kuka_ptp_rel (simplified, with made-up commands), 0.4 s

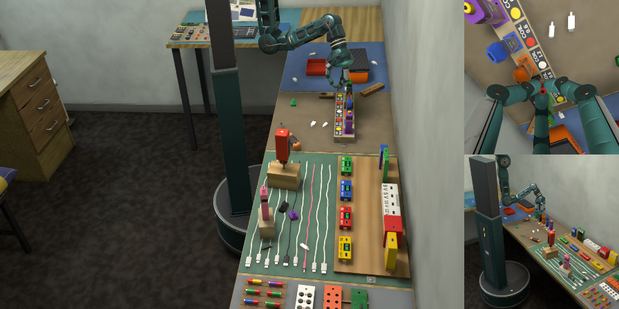R joints 28 -5 124 -26 -88 -144, 324 -188 166, 0 -1 -100, -32 95 0, 5, tips 0 -10 152, 11 6 152, -9 5 152. Torso joints 811. Base. Camera -112 -1834 1148, -1 79 -61, 99 -7 -10

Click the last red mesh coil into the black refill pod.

PTP_REL {A1 -10.65, A2 3.81, A3 -4.06, A4 -3.28, A5 -1.99, A6 4.52}
GRIP(0.0)
